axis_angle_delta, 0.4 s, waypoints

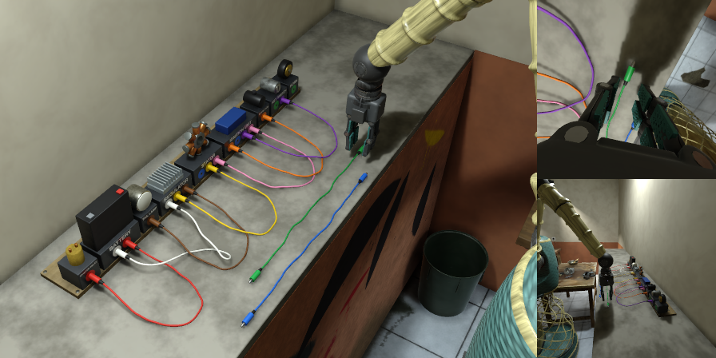R 542 -562 1071, 1 0 -100, -99 13 -1, 33. Base. Camera 286 649 2053, 28 -68 -67, -92 -39 0

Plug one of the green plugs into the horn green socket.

position: 0.8 -0.7 -3.5; rotation: 0.01 0.03 -1.00 5.2; gripper: 2.1
base: 0.0 0.0 0.0
